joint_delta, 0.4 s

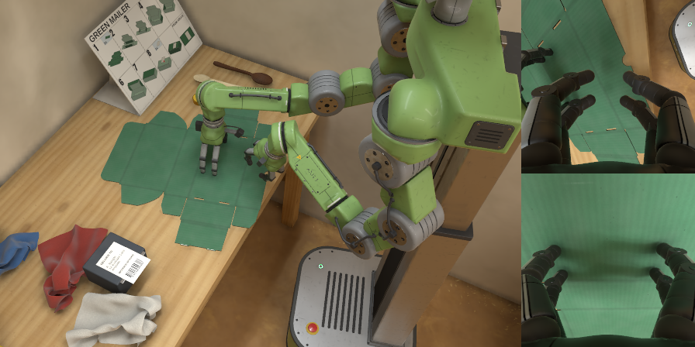R joints -9 -3 60 34 35 -110 -46, 542 -126 836, 3 0 -100, 0 100 0, 117, tips 19 -66 147, 18 67 146, -18 65 147, -18 -65 147. L joints -39 -27 42 97 37 -105 40, 386 -68 894, 30 -32 -90, -78 46 -42, 34, tips 18 25 147, 18 -25 147, -18 -25 147, -18 25 147. Torso joints 754. Base. Camera 232 900 2113, 10 -61 -79, -98 -19 2

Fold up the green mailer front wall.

R502498484504490524485485t499503501i500493503m500500500r500500500 L479426389580415756290501i500500500m500500500r500500500 B500500500
